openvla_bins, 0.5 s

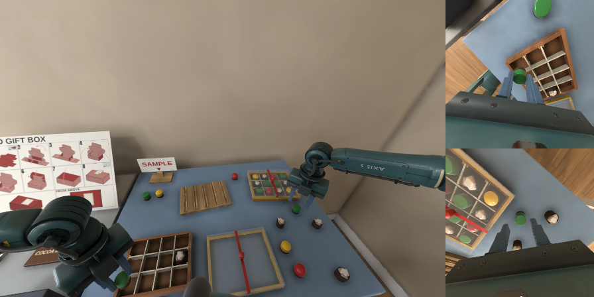R 278 192 542, 0 84 55, 81 32 -50, 44. L -240 299 346, 10 87 49, 58 -45 68, 26. Base. Camera 521, 0 -83 -55

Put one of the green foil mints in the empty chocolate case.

130 139 136 128 128 128 102 128 145 141 126 132 128 51 128 128 128
